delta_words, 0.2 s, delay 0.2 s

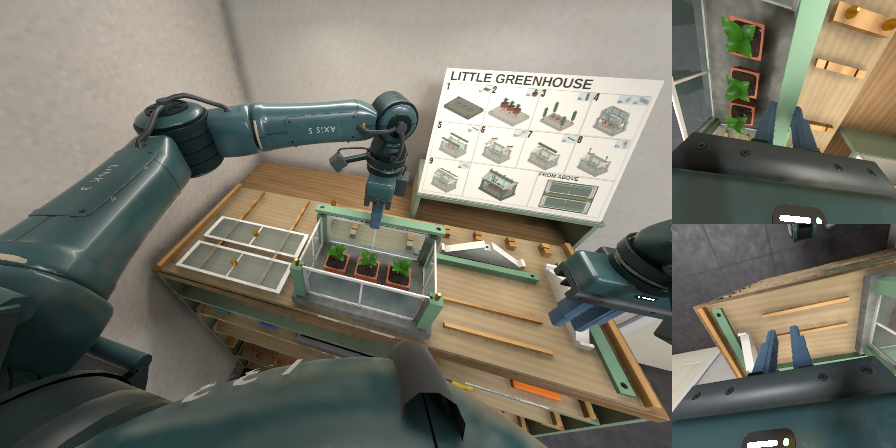R 347 345 152, 0 100 0, -96 0 26, 18. L 87 342 368, 0 100 0, 28 0 96, 21. Base. Camera 489, 0 70 72, 100 0 0

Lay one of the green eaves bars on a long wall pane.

L left 1 down 11 close 21 B500500500
